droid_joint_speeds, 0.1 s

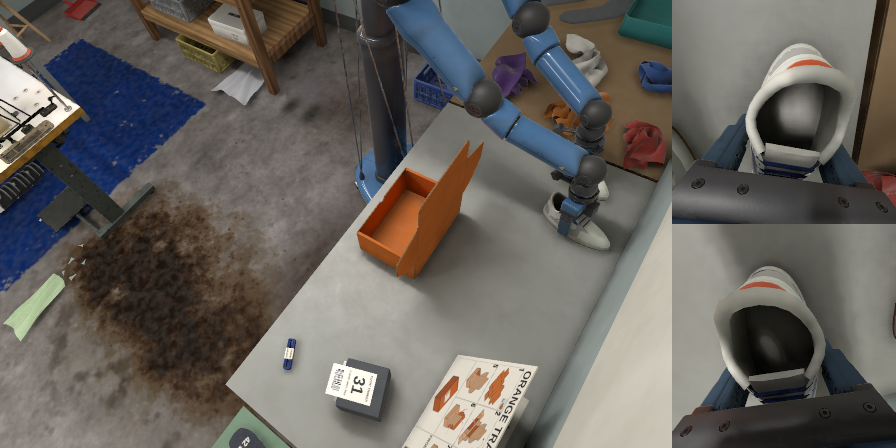R joints 2 42 38 -2 -73 12, 680 -242 843, 12 -3 -99, 24 97 0, 74. L joints -28 46 31 -1 -70 9, 625 -63 845, 12 -4 -99, 32 95 0, 74. Torso joints 740. Base. Camera 656 -1062 2030, -41 33 -85, 80 59 -15

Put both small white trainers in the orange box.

[0.00, 0.00, 0.00, 0.00, 0.00, 0.00, 0.31, 0.01, 0.01, -0.01, 0.00, 0.01, -0.01, 0.31, 0.000, 0.000, 0.000, 0.00]
